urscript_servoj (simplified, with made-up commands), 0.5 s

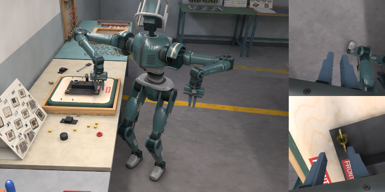R joints 110 54 -120 128 -90 72 41, 352 -210 110, 1 0 -100, 49 -87 1, 39. L joints 71 102 -66 120 97 -93 26, 295 453 186, -1 -1 -100, 11 -99 1, 14. Torso joints 399. Base. Camera 1635 917 1030, -75 -44 -50, -53 85 4
right: servoj([1.9182, 0.9509, -2.1014, 2.2350, -1.5687, 1.2587, 0.7228])
right: rq_move(164)
left: servoj([1.2403, 1.7826, -1.1478, 2.1029, 1.6949, -1.6260, 0.4490])
left: rq_move(222)
set_torso([0.399])
set_base([0.000, 0.000, 0.0000])

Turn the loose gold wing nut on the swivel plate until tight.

right: servoj([1.8817, 0.8173, -2.0554, 2.1900, -1.5472, 1.2463, 0.6693])
right: rq_move(165)
left: servoj([1.2403, 1.7817, -1.1484, 2.1011, 1.6943, -1.6258, 0.4480])
